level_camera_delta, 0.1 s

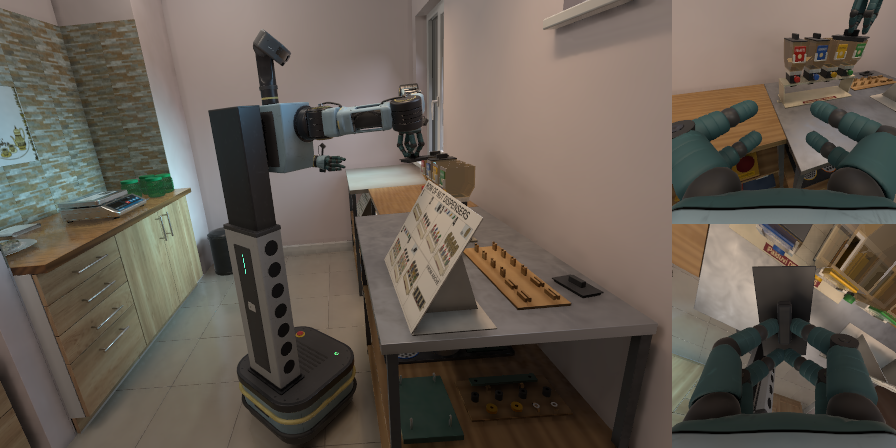R 274 180 1384, 1 100 0, 52 0 -85, 8, tips 19 -11 130, 19 13 130, -19 5 128, -19 -5 128. L 17 246 1708, 94 14 -30, -30 0 -95, 48, tips 19 32 115, 19 -32 115, -19 -32 115, -19 32 115. Base. Camera 494, -3 30 95, 100 9 0

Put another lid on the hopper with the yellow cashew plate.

R544480487499536500492t500516493i500476487m500483491r500517491 L500500500500500500499t500501501i500500499m500500500r500500500 B500500500
